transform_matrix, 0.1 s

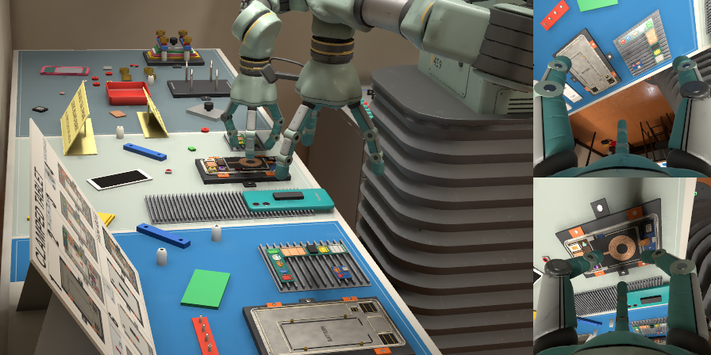R 410 -195 65, 0 1 -100, -71 71 1, 60, tips 0 -38 147, 33 19 147, -33 19 147. L 409 262 221, 0 0 -100, 0 -100 0, 142, tips 0 82 147, 71 -41 147, -71 -41 147. Base. Camera 786 1410 696, -23 -89 -39, -97 22 6
right matrix: -0.709 -0.705 -0.002 0.410 -0.705 0.709 0.009 -0.195 -0.005 0.008 -1.000 0.065; gripper: 0.060; thumb: 0.000 -0.038 0.147; index: 0.033 0.019 0.147; middle: -0.033 0.019 0.147
left matrix: 1.000 0.000 -0.002 0.409 0.000 -1.000 0.000 0.262 -0.002 0.000 -1.000 0.221; gripper: 0.142; thumb: 0.000 0.082 0.147; index: 0.071 -0.041 0.147; middle: -0.071 -0.041 0.147
base: 0.000 0.000 0.000

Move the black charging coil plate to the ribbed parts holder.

right matrix: -0.819 -0.574 0.000 0.411 -0.574 0.819 -0.003 -0.209 0.002 -0.003 -1.000 0.064; gripper: 0.061; middle: -0.034 0.019 0.147
